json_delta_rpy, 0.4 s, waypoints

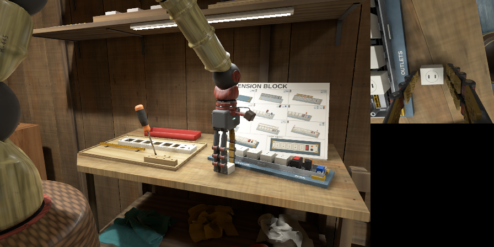R 617 -129 829, 1 -1 -100, -100 -3 -1, 60. Base. Camera -48 -530 1130, 74 64 -21, 65 -76 -2

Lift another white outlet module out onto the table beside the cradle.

{"arm": {"position": {"x": 12.0, "y": 0.7, "z": 33.2}}, "base": {"forward": 0.0, "left": -0.1, "turn_left": 0.0}}
